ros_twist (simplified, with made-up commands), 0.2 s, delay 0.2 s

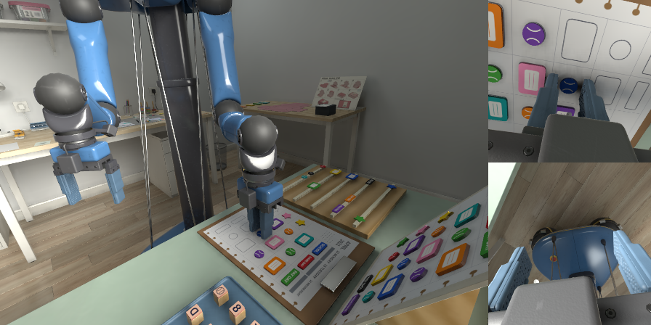R 500 -27 117, 0 0 -100, 0 -100 0, 94. L 498 339 21, 0 0 -100, -71 -71 0, 27. Base. Camera 936 339 362, -93 -6 -37, -5 100 -5

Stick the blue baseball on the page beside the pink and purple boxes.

right_twist: {linear: {x: 0.000, y: 0.000, z: 0.000}, angular: {x: 0.00, y: 0.00, z: 0.00}}
right_gripper: {position: 0.094}
left_twist: {linear: {x: 0.000, y: 0.000, z: 0.003}, angular: {x: 0.00, y: 0.00, z: 0.00}}
left_gripper: {position: 0.008}
cmd_vel: {linear: {x: 0.000, y: 0.000}, angular: {z: 0.00}}
